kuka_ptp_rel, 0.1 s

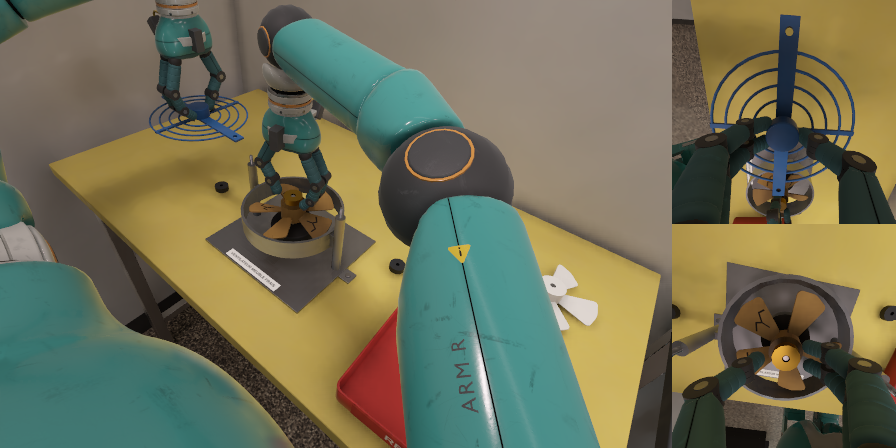R joints 146 -2 -86 41 116 -91 149, 443 246 111, 0 0 -100, 25 -97 0, 41, tips 0 -30 145, 12 28 146, -12 29 146. L joints 11 113 35 91 -69 104 18, 436 475 182, 1 0 -100, 100 2 1, 26, tips 0 22 145, 12 -21 146, -12 -22 146. Torso joints 350. Base. Camera 111 -101 488, 58 44 -68, 65 -76 7

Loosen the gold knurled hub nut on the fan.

R: GRIP(39.5)
R: SET_thumb({thumb_x 0.0, thumb_y 2.4, thumb_z 0.0})
R: SET_index({index_x 0.0, index_y -2.6, index_z 0.0})
R: SET_middle({middle_x 0.0, middle_y -2.3, middle_z 0.1})
L: GRIP(11.4)
